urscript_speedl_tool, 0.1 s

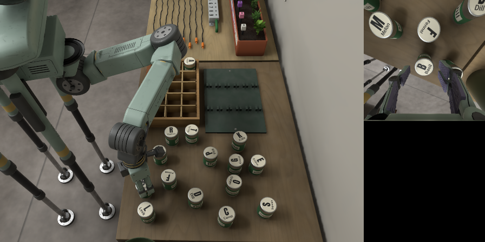R -150 832 364, 0 100 -1, 43 -1 -90, 65. Base. Camera 930, -3 82 58, 100 3 0

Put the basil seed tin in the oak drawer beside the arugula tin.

speedl(in_tool([0.000, -0.001, 0.064, 0.00, 0.00, 0.00]), a=5)
rq_move(116)
set_base([0.000, 0.000, 0.00])
